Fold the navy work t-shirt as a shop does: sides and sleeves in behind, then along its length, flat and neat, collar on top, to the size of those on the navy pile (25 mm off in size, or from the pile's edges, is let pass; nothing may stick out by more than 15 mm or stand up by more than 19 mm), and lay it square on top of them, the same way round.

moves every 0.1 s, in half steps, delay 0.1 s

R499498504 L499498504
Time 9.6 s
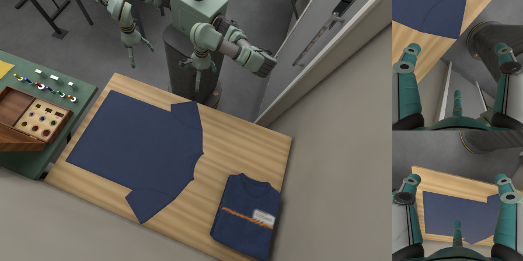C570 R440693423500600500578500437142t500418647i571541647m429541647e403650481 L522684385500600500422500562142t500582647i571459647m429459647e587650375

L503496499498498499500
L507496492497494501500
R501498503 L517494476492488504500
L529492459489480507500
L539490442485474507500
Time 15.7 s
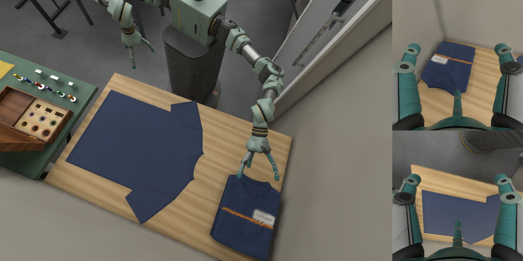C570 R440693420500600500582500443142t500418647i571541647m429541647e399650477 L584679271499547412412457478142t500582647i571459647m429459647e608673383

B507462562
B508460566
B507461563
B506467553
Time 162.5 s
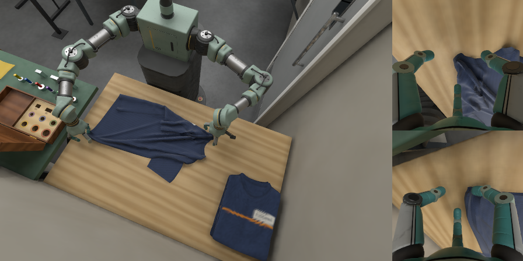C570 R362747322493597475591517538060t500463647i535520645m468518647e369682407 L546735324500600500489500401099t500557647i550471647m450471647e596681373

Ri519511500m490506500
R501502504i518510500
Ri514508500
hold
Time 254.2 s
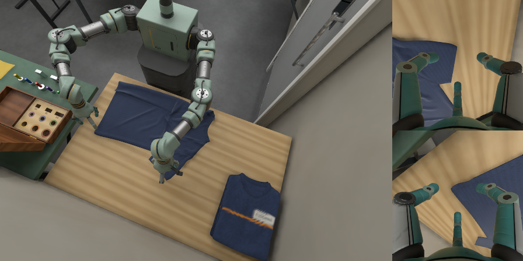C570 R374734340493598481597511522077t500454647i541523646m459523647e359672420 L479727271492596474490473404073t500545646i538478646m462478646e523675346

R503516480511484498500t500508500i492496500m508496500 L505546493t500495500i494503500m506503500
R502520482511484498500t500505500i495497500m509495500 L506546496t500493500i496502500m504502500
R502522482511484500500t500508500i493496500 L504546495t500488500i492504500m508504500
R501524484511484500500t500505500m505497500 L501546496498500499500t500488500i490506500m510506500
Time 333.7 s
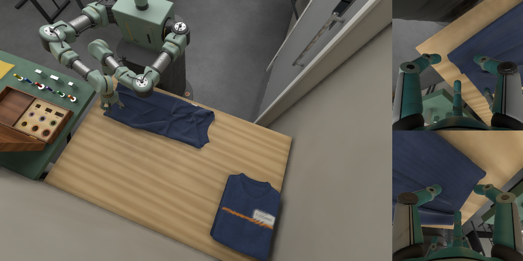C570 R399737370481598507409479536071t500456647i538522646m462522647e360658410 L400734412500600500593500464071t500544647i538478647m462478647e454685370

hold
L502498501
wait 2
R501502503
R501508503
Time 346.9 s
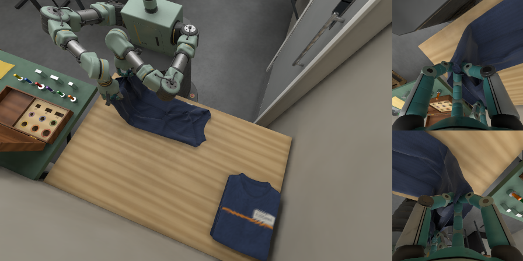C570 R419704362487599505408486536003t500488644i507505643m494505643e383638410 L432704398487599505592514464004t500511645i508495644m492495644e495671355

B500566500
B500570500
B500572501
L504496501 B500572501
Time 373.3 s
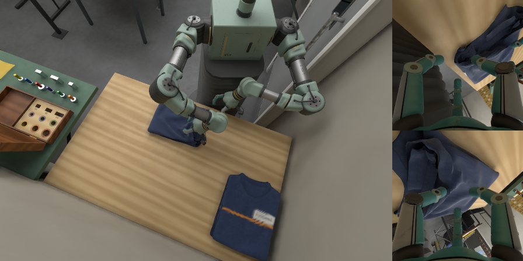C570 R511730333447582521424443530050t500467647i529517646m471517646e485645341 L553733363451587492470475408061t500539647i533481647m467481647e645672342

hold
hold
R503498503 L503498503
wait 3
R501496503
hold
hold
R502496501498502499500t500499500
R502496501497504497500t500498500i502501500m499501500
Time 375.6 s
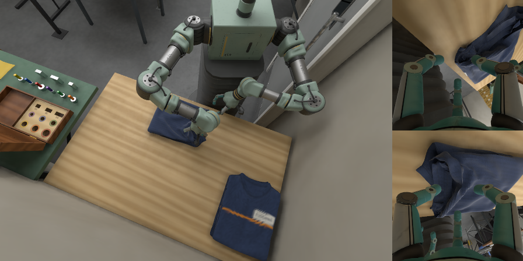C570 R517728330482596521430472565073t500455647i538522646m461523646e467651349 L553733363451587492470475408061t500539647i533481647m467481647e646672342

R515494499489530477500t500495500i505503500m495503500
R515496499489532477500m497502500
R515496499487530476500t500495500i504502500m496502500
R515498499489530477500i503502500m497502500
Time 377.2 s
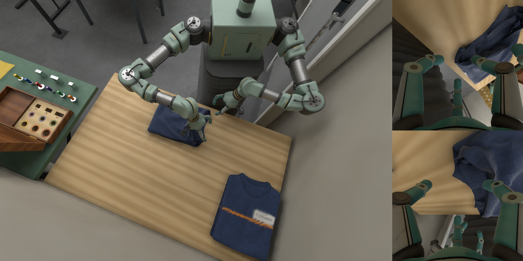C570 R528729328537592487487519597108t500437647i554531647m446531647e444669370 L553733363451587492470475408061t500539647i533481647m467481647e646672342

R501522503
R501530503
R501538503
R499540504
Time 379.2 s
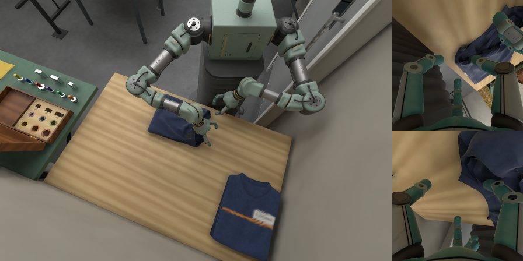C570 R537740324538591485490520597109t500437647i554531647m446531647e453678363 L553733363451587492470475408061t500539647i533481647m467481647e646672342

R534492488
R530488492
R523480495
R517468500
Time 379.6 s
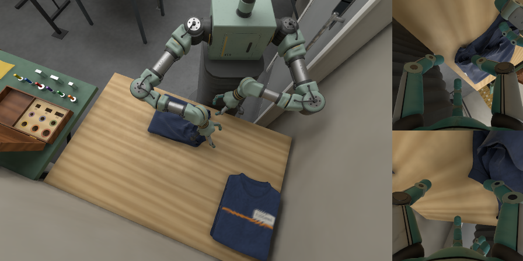C570 R543739322538591485490520597109t500437647i554531647m446531647e457679359 L553733363451587492470475408061t500539647i533481647m467481647e646672342

R510456501
R507452505
R503458503
R503468503
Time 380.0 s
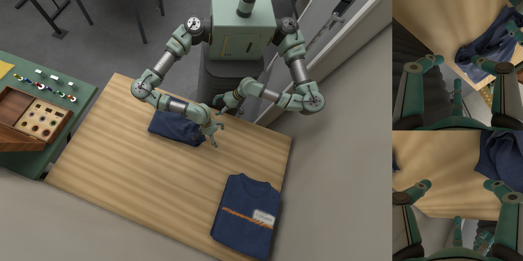C570 R544732322538591485490521597109t500437647i554531647m446531647e457675358 L553733363451587492470475408061t500539647i533481647m467481647e646672342

R501480503
hold
hold
hold
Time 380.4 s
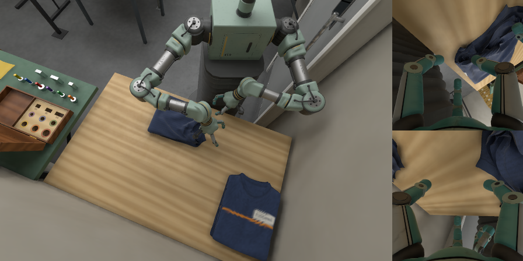C570 R544730322538591485490520597109t500437647i554531647m446531647e457674358 L553733363451587492470475408061t500539647i533481647m467481647e646672342

R496498505499500502500
R490498509501500504500t500501500m501500500 L501498504
R480500516503500510500 L501498509
R471502522506500513500t500502500 L500498513
R463506527507500517500t500505500i495497500m505497500 L499498515
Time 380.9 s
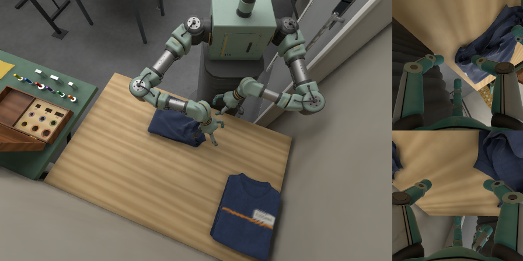C570 R542730324535593486489519598108t500438647i554531647m446531647e456672358 L553733364451587492470475408061t500539647i533481647m467481647e645672342

R460510530508500520500t500503500i497498500m502498500 L499498515
R462512529509500522500t500503500i495497500m504497500 L499498516
R467516527509500524500i499500500m501499500e508476488 L499498516
R476516519509500524500i496498500m504498500e519482481 L499498516
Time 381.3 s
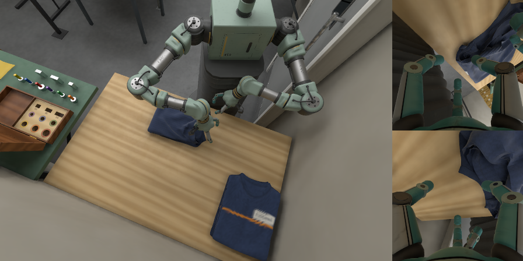C570 R534733329523597491487512598099t500442647i550529647m450529647e455670358 L552733366451587492470475408061t500539647i533481647m467481647e644673341

R483518513507500522500t500505500i491495500m509495500e522486480 L500498513
R491520507505500515500t500501500i501500500m499500500 L500496511
R494524506t500499500 L501498509
R496528505m495503500
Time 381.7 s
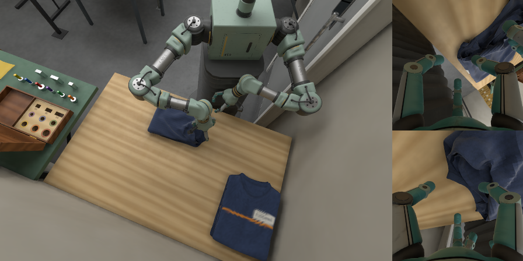C570 R532736330514599494486508599092t500444647i546527647m454526647e458668356 L552733368451587492470475408061t500539647i533481647m467481647e643673341

R499532504
R499532504
R501530503
R501522503
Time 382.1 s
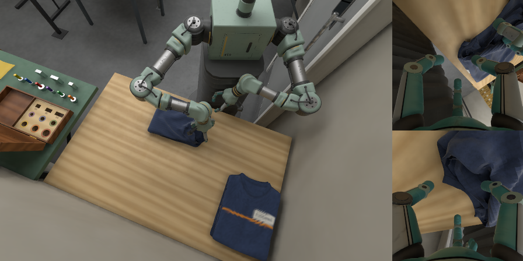C570 R531742331513599495486507599099t500442647i550529647m450529647e458672357 L552733368451587492470475408061t500539647i533481647m467481647e642674341

R502514501
R504506501
R508502501
R513500498
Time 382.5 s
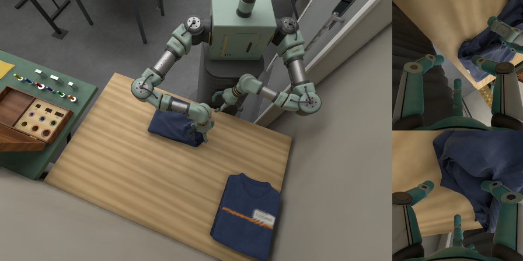C570 R531744331513599495486507599099t500442647i550529647m450529647e459673357 L552733368451587492470475408061t500539647i533481647m467481647e642674341

R521498495
R526498492
R532498492
R534500493
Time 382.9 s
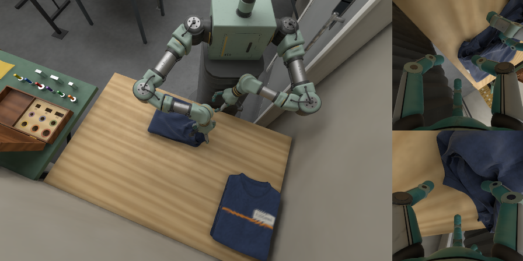C570 R535745329513599495486507599099t500442647i550529647m450529647e462674354 L552733368451587492470475408061t500539647i533481647m467481647e642674341

R532500492
R530500492
R528498493
R521498495
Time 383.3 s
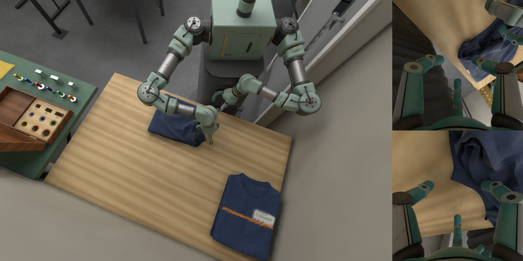C570 R540745328513599495486507599099t500442647i550529647m450529647e467674351 L552733368451587492470475408061t500539647i533481647m467481647e642674341

R513496498
R508492501
R506486502
R503474503
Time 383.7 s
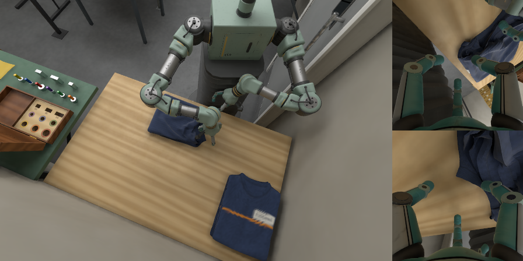C570 R542745327513599494486507599099t500442647i550529647m450529647e468674350 L552733368451587492470475408061t500539647i533481647m467481647e642674341

R501464503
R502456501
R502456501
R502464501
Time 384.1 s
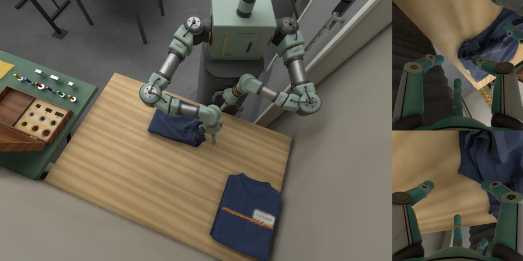C570 R542739327513599494486508599099t500442647i550529647m450529647e468671350 L552733368451587492470475408061t500539647i533481647m467481647e642674341

R501474503
R501484503
hold
hold
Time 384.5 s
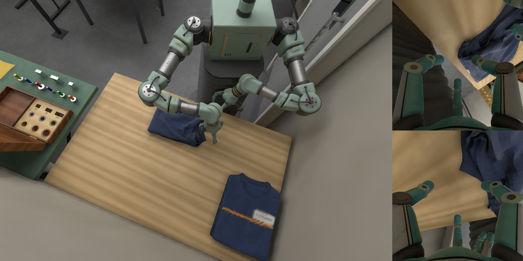C570 R542735327513599494486508599099t500442647i550529647m450529647e468669350 L552733368451587492470475408061t500539647i533481647m467481647e642674341

hold
R497498503
R492498506
R483498511
R475498517
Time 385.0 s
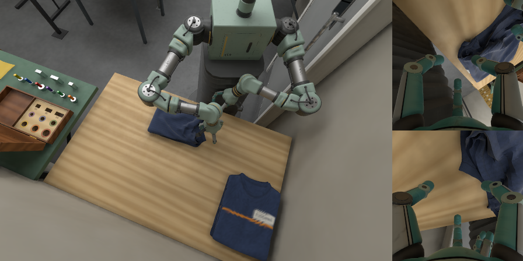C570 R542735327513599494486507599099t500442647i550529647m450529647e467669350 L552733368451587492470475408061t500539647i533481647m467481647e642674341

R468500519
R466502520
R468504519
R476504515
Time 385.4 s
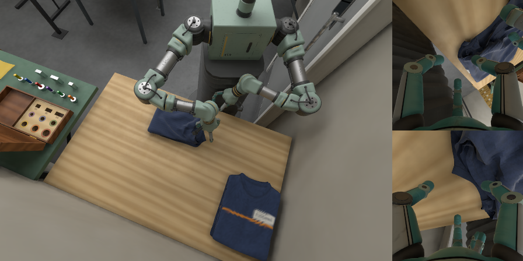C570 R536736330513599494486507599099t500442647i550529647m450529647e461669354 L552733368451587492470475408061t500539647i533481647m467481647e642674341

R483508511
R491512507
R494520506
R496528505
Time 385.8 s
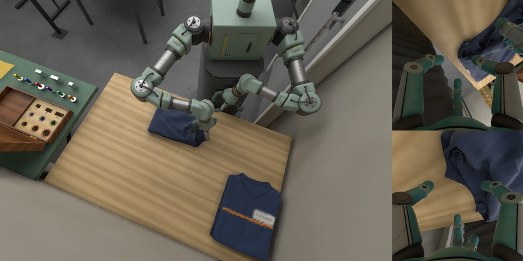C570 R533738332513599494486507599099t500442647i550529647m450529647e459670356 L552733368451587492470475408061t500539647i533481647m467481647e642674341

R499534504
R501536504
R501528503
R501520503
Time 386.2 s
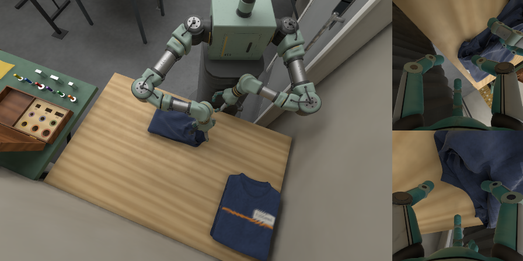C570 R533744332513599495486507599099t500442647i550529647m450529647e459674356 L552733368451587492470475408061t500539647i533481647m467481647e642674341

R504508501
R506502500
R513500500
R518500498
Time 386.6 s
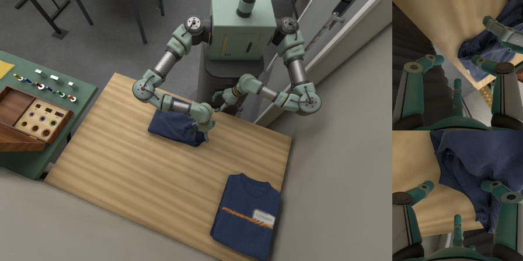C570 R533746332513599495486507599100t500442647i550529647m450529647e460675356 L552733368451587492470475408061t500539647i533481647m467481647e642674341

R523500495
R527498495
R529498495i499500500
R529498495
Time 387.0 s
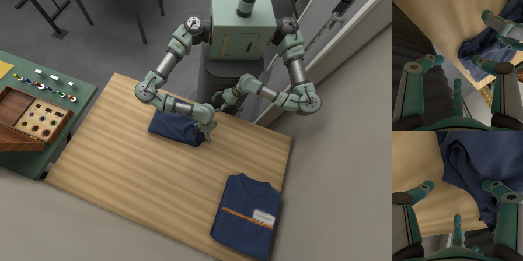C570 R537746331513599495486507599100t500442647i551529647m450529647e464675354 L552733368451587492470475408061t500539647i533481647m467481647e642674341

R527498495
R523500495
R520498498
R513498500
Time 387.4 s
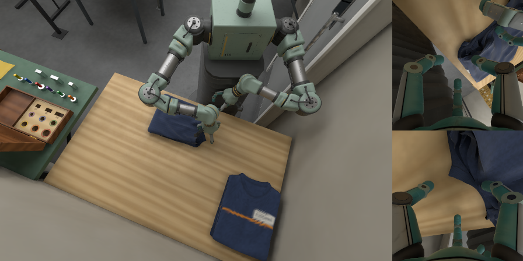C570 R541746330513599495486507599100t500442647i551529646m450529647e467676351 L552733368451587492470475408061t500539647i533481647m467481647e642674341

R508498501
hold
Ri498499500
hold
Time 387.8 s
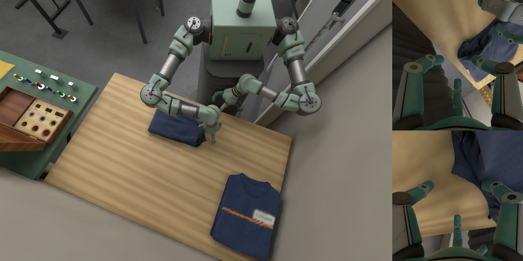C570 R542746329513599495486507599100t500442647i550529647m450529647e468676351 L552733368451587492470475408061t500539647i533481647m467481647e642674341

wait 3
Ri498499501
hold
R501496503
R502494501
R502490501i498499500
R502482501
R502474501
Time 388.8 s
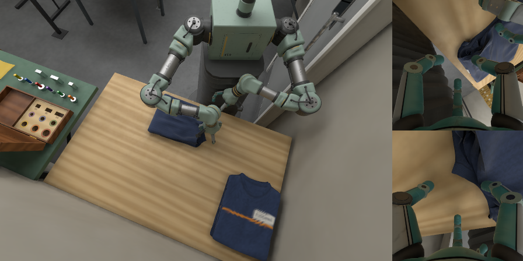C570 R542745329513599495486507599099t500442647i549529647m450529647e468675351 L552733368451587492470475408061t500539647i533481647m467481647e642674341

R502464501i500500499
R502460501i501500500
R502458501
R502458501502498501500t500501500
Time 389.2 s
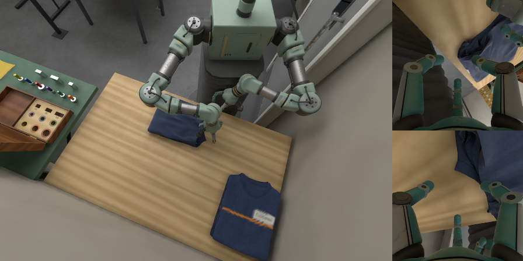C570 R543739329513599494486508599099t500442647i550529647m450529647e467672350 L552733368451587492470475408061t500539647i533481647m467481647e642674341

R501462498505498504500
R499464497508494507500t500502500i498499500m502499500
R493468489514492509500t500505500i493496500m507496500
R485468482519490513500t500501500i499500500m501500500
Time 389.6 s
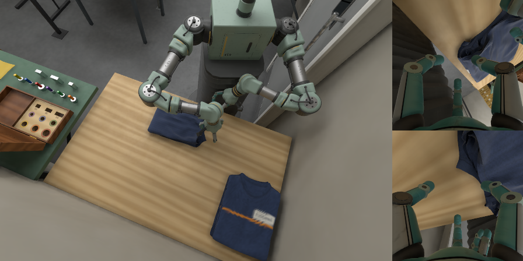C570 R542734328511599499483503599095t500444647i548528647m452528647e469667349 L552733368451587492470475408061t500539647i533481647m467481647e642674341

R478470471521488514500
R472472465522488516500t500499500i501501500m498501500
R470474460523486514500
R466478458522486516500t500499500m501499500
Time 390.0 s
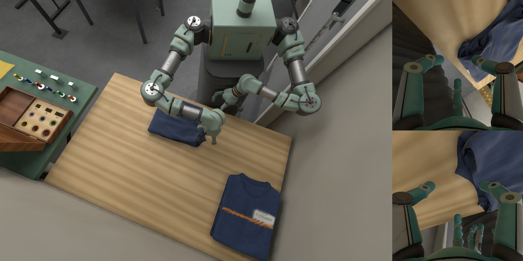C570 R537729323502599512477489597095t500444647i548528647m452528647e473661346 L552733368451587492470475408061t500539647i533481647m467481647e642674341

R467482461523486514500t500504500i494497500m506496500
R468488464520488515500t500501500i500500499m501500500
R471494467520488515500t500505500i495497500m505497500
R471500469520488515500t500499500i500499500m500500499
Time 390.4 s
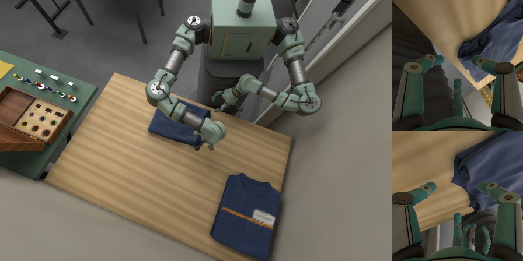C570 R531727317492597524471475592089t500446647i545526646m455526647e480656343 L552733368451587492470475408061t500539647i533481647m467481647e642674341

R470504471522486516500t500503500i494496500m505497500
R467508474522486516500t500501500i501500500m499500500
R468512476522486516500t500502500i501501500
R469514479520488515500t500502500i502501500m499501500
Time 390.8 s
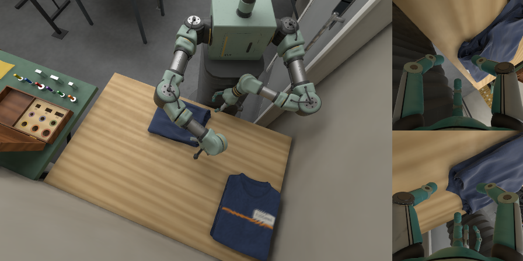C570 R526729312482592536467460585085t500448647i543525647m457525647e489654339 L552733368451587492470475408061t500539647i533481647m467481647e642674341

R474518483521488514500t500501500
R479518488521488514500t500501500i499500500
R485520495517490512500
R489520500511492510500
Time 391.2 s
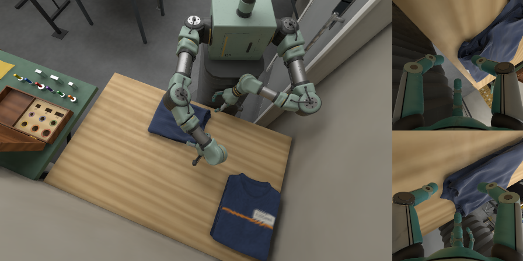C570 R521732309472585545465447577085t500449647i544525647m456525647e500656337 L552733368451587492470475408061t500539647i533481647m467481647e642674341

R492524504
R494528506
R495530507
R497530508
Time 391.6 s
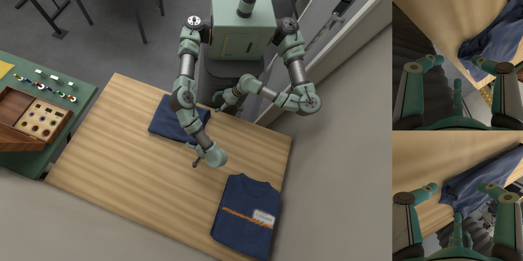C570 R520737310469583547465445576085t500450647i543525647m456525647e502660337 L552733368451587492470475408061t500539647i533481647m467481647e642674341

R499528508
R499524508
R500516506
R501508504
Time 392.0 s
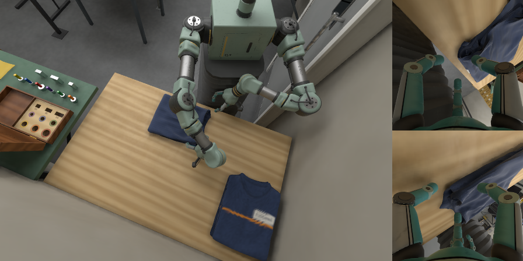C570 R520741310469583546465445575085t500450647i543525647m456525647e502663337 L552733368451587492470475408061t500539647i533481647m467481647e642674341

R501502504
hold
R501498504
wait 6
R498498506
R497498508
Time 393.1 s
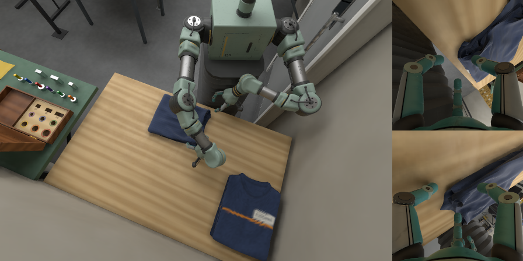C570 R520742310469583546465445576085t500450647i543525647m456525647e502663337 L552733368451587492470475408061t500539647i533481647m467481647e642674341

R494500511
R492500512
R489500513
R488500517
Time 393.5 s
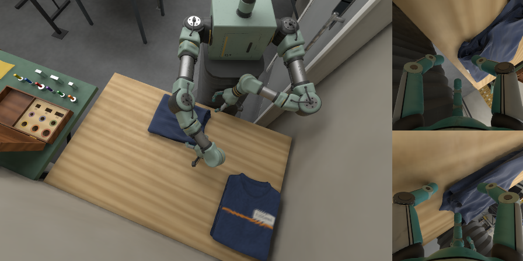C570 R519743312469583546465445576085t500450647i543525647m456525647e500663337 L552733368451587492470475408061t500539647i533481647m467481647e642674341

R489500519
R488498521
R488498521
R489498519
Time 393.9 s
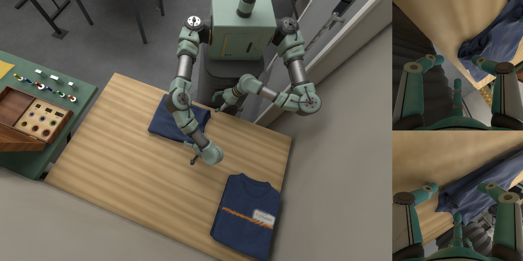C570 R517743314469583546465445576084t500450647i543525647m456525647e496663338 L552733368451587492470475408061t500539647i533481647m467481647e642674341

R492498518504500501500
R494496517509500505500
R495494515513500506500
R497494514512500508500
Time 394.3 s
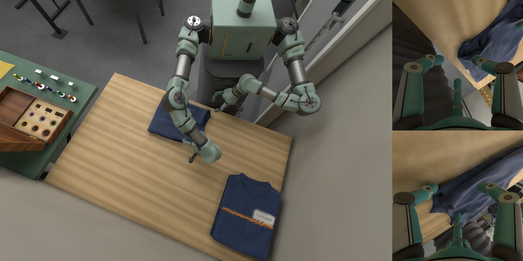C570 R516743317468581548466442574084t500450647i543525647m456525647e496662338 L552733368451587492470475408061t500539647i533481647m467481647e642674341

R496494511512500508500
R497494514510500508500
R495494513510500508500
R497494514509500505500
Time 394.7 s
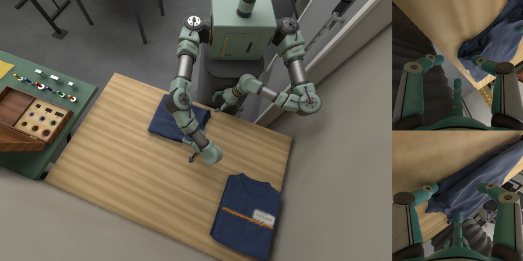C570 R515742319464576554469436570084t500450647i543525647m456525647e499663337 L552733368451587492470475408061t500539647i533481647m467481647e642674341

R497496514509500505500
R496496511507500505500
R497496509
R497496508503500503500
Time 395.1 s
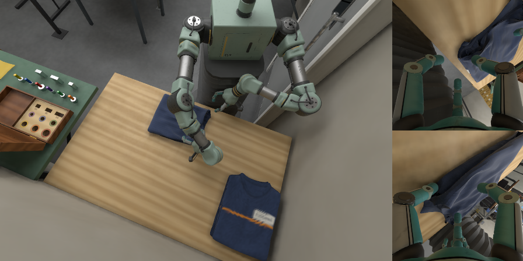C570 R514742320463573557470432567084t500450647i543525647m456525647e501663337 L552733368451587492470475408061t500539647i533481647m467481647e642674341

hold
hold
hold
R501500504498500499500t500504500i497498500m504498500
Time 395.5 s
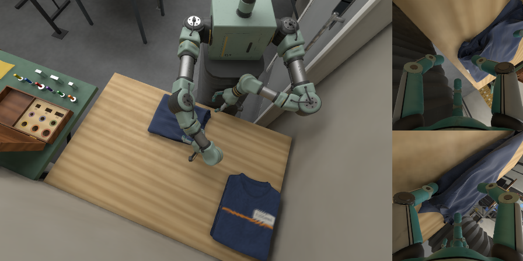C570 R514741321462572558471431566084t500450647i543525647m457525647e501663337 L552733368451587492470475408061t500539647i533481647m467481647e642674341

R501504504497500497500t500503500i496497500m504497500
R499506504495500496500t500503500i498498500m503498500
R499506504493500495500t500505500i496497500m504497500
R499506504491500495500t500505500i496498500m504498500
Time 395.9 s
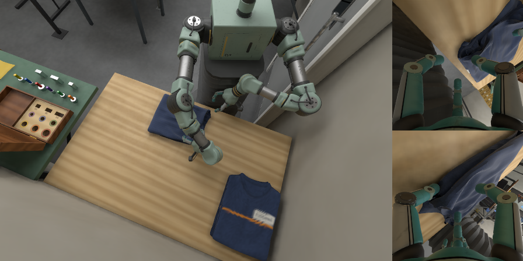C570 R514742321463574556470433568076t500454647i540523647m460523647e499663337 L552733368451587492470475408061t500539647i533481647m467481647e642674341

R499506504491500495500t500508500i492496500m508496500
R499506504493500495500t500501500i498499500m502499500
R501506504495500496500t500505499i493496499m507496499
R501504504495500496500t500509498i489494497m511493497
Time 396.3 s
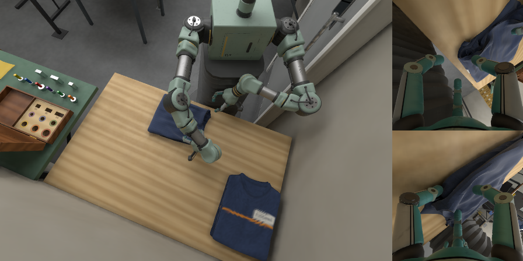C570 R514744321465578553468437571061t500462646i534519646m467519646e496664338 L552733368451587492470475408061t500539647i533481647m467481647e642674341

R501506503495500496500m510494498
R499504502495500496500t500510498i488493497m512493497
R500504500494500498500t500510498i489494497m511494497
R502504501494500498500t500509499i491495498
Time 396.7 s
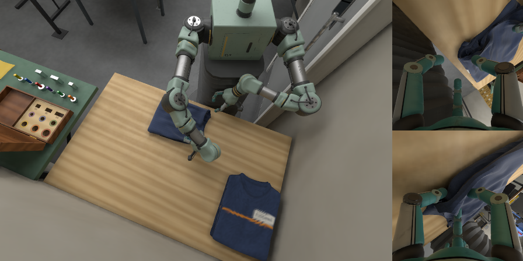C570 R514745321467579551467440572035t500472644i521512643m479512643e494664338 L552733368451587492470475408061t500539647i533481647m467481647e642674341

R503504499494500498500t500508499i493496498m507496498
R503504497495500496500t500506499i494496499m506497499
R503502497495500496500t500506499i495497499m505497499
R503500499t500505499i495497499m505497499
